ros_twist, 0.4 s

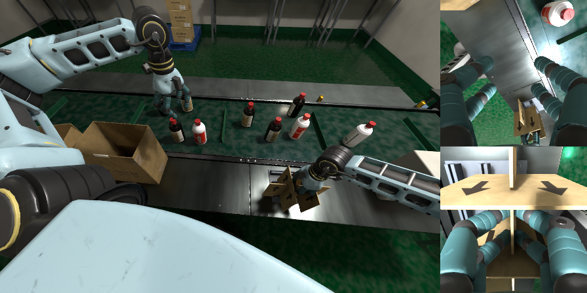R 428 -174 904, 0 0 -100, -93 -36 0, 0, tips 19 -7 131, 19 6 131, -19 6 131, -19 -7 131. L 408 331 1142, 0 0 -100, 99 -14 0, 44, tips 19 30 131, 19 -30 131, -19 -30 131, -19 30 131. Base. Head 25 56. Camera 118 30 1484, 51 24 -83, 42 -91 0

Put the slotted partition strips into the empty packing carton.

right_twist: {linear: {x: 0.002, y: -0.001, z: 0.134}, angular: {x: 0.00, y: 0.00, z: 0.00}}
right_gripper: {position: 0.000}
right_thumb: {thumb_x: 0.000, thumb_y: 0.000, thumb_z: 0.000}
right_index: {index_x: 0.000, index_y: 0.000, index_z: 0.000}
right_middle: {middle_x: 0.000, middle_y: 0.000, middle_z: 0.000}
right_ring: {ring_x: 0.000, ring_y: 0.003, ring_z: 0.000}
left_twist: {linear: {x: 0.000, y: 0.000, z: 0.000}, angular: {x: 0.00, y: 0.00, z: 0.00}}
left_gripper: {position: 0.043}
left_thumb: {thumb_x: 0.000, thumb_y: 0.000, thumb_z: 0.000}
left_index: {index_x: 0.000, index_y: 0.000, index_z: 0.000}
left_middle: {middle_x: 0.000, middle_y: 0.000, middle_z: 0.000}
left_ring: {ring_x: 0.000, ring_y: 0.000, ring_z: 0.000}
cmd_vel: {linear: {x: 0.000, y: 0.000}, angular: {z: 0.000}}
head: {pan: 0.00, tilt: 0.00}
